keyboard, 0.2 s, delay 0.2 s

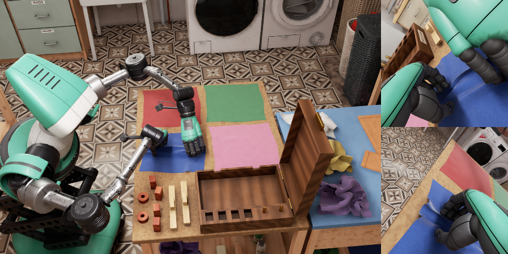R -184 1156 1063, 1 100 1, -4 -1 100, 29, tips 15 28 123, 21 71 125, 4 72 125, -12 71 121, -27 72 109. L -41 1155 1062, 18 98 -1, -4 1 100, 27, tips 16 -29 123, 21 -72 125, 4 -70 125, -12 -67 121, -27 -69 109. Base. Camera 1171, -3 70 72, 100 4 0

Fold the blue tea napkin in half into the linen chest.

R> x10 thumb 0 2 1 index 0 -1 1 middle 0 -1 0 ring 0 -2 0 little 0 -1 0 L> x7
